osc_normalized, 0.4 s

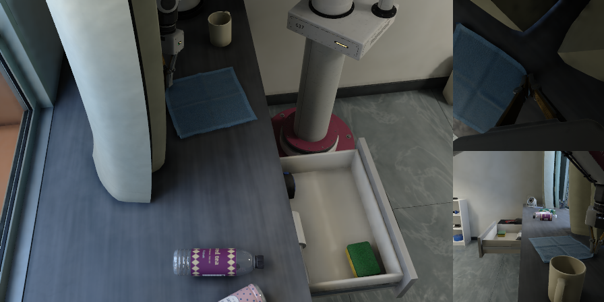R 680 -218 171, 23 7 -97, 21 -98 -2, 2. Camera 1349 604 1179, -45 -39 -80, -62 78 -3

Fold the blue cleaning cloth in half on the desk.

[0.002, 0.007, 0.017, 0.000, 0.000, 0.000, 1.00]
